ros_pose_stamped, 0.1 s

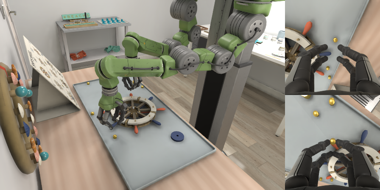R 440 -134 72, 0 -1 -100, -50 87 -1, 11, tips 18 -12 147, 18 15 147, -18 6 146, -18 -6 146. L 650 96 71, 0 1 -100, 97 26 0, 25, tips 19 21 146, 18 -20 147, -18 -20 147, -18 20 146. Base. Camera 881 723 630, -43 -72 -54, -87 50 3
right_pose: {position: {x: 0.4400, y: -0.1344, z: 0.0721}, orientation: {x: 0.257, y: -0.966, z: 0.003, w: 0.000}}
right_gripper: {position: 0.0114}
right_thumb: {thumb_x: 0.0183, thumb_y: -0.0123, thumb_z: 0.1467}
right_index: {index_x: 0.0184, index_y: 0.0151, index_z: 0.1466}
right_middle: {middle_x: -0.0184, middle_y: 0.0064, middle_z: 0.1460}
right_ring: {ring_x: -0.0184, ring_y: -0.0055, ring_z: 0.1464}
left_pose: {position: {x: 0.6504, y: 0.0957, z: 0.0707}, orientation: {x: -0.609, y: -0.793, z: -0.001, w: 0.003}}
left_gripper: {position: 0.0249}
left_thumb: {thumb_x: 0.0187, thumb_y: 0.0205, thumb_z: 0.1464}
left_index: {index_x: 0.0184, index_y: -0.0204, index_z: 0.1466}
left_middle: {middle_x: -0.0184, middle_y: -0.0203, middle_z: 0.1465}
left_ring: {ring_x: -0.0184, ring_y: 0.0203, ring_z: 0.1465}
base: {forward: 0.0000, left: 0.0000, turn_left: 0.000}

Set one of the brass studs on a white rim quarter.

right_pose: {position: {x: 0.4671, y: -0.0957, z: 0.0722}, orientation: {x: 0.258, y: -0.966, z: 0.001, w: -0.002}}
right_gripper: {position: 0.0000}
right_thumb: {thumb_x: 0.0183, thumb_y: -0.0053, thumb_z: 0.1437}
right_index: {index_x: 0.0184, index_y: 0.0041, index_z: 0.1426}
right_middle: {middle_x: -0.0184, middle_y: -0.0026, middle_z: 0.1420}
right_ring: {ring_x: -0.0184, ring_y: 0.0045, ring_z: 0.1415}
left_pose: {position: {x: 0.6509, y: 0.0958, z: 0.0704}, orientation: {x: -0.609, y: -0.793, z: 0.000, w: 0.003}}
left_gripper: {position: 0.0248}
left_thumb: {thumb_x: 0.0187, thumb_y: 0.0206, thumb_z: 0.1463}
left_index: {index_x: 0.0184, index_y: -0.0205, index_z: 0.1465}
left_middle: {middle_x: -0.0184, middle_y: -0.0204, middle_z: 0.1465}
left_ring: {ring_x: -0.0184, ring_y: 0.0204, ring_z: 0.1464}
base: {forward: -0.0001, left: 0.0000, turn_left: 0.000}
